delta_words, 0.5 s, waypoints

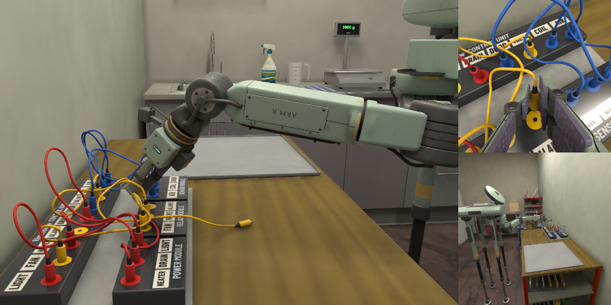R -179 270 743, -60 75 28, 42 0 91, 12. Base. Camera 357, 0 27 96, 100 0 0

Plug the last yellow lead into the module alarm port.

R right 10 down 9 near 3 close 1 B500500500
